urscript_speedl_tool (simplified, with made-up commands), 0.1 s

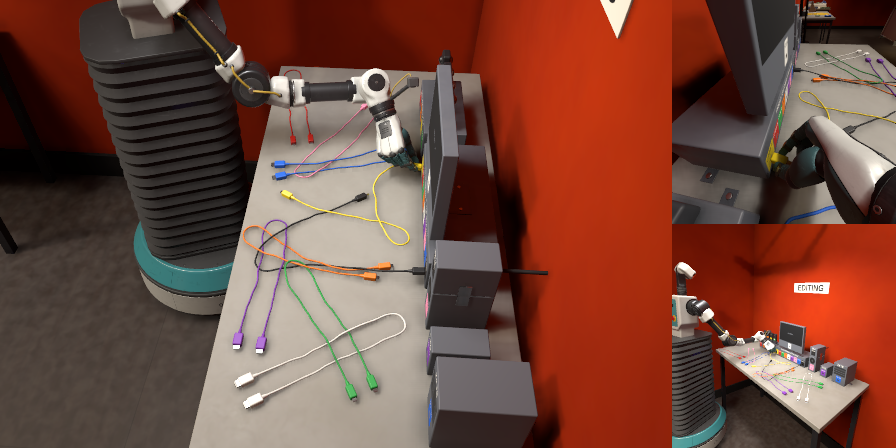R 198 1051 1183, 58 81 -7, -20 6 -98, 1, tips 15 36 124, 16 60 125, 7 45 62, -11 43 56, -22 42 51. Base. Camera 1089, 0 73 68, 100 0 0

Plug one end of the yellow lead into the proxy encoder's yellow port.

speedl(in_tool([-0.015, 0.015, -0.020, 0.00, 0.00, 0.00]), a=5)
rq_move(255)
set_thumb([-0.040, -0.110, 0.040])
set_index([-0.020, 0.120, 0.050])
set_middle([0.000, 0.000, 0.000])
set_ring([0.000, 0.000, 0.000])
set_little([0.000, 0.000, 0.000])
set_base([0.000, 0.000, 0.00])
